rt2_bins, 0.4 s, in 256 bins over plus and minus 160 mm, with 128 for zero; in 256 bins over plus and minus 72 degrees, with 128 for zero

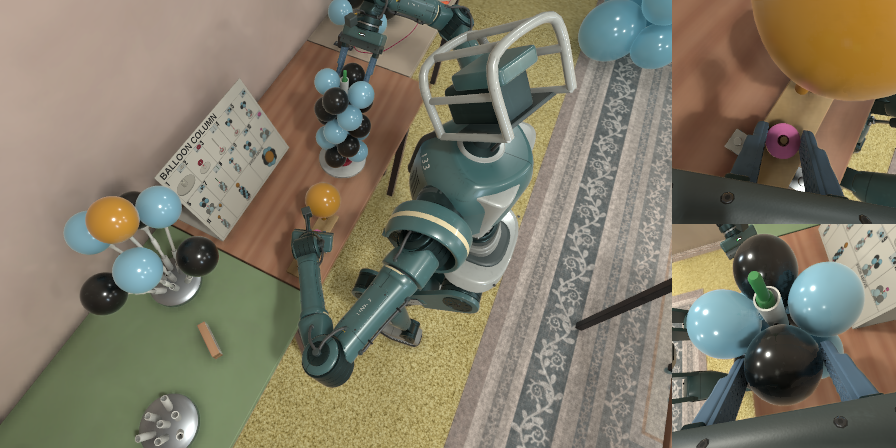R 414 -172 320, 0 60 -80, 100 -1 0, 72. L 348 184 33, 21 -56 -80, -94 -34 0, 32. Base. Camera 54 639 1144, 21 -41 -89, -89 -46 0

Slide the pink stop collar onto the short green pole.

0 128 120 130 128 129 128 44 129 144 180 128 128 128 186 128 128 128
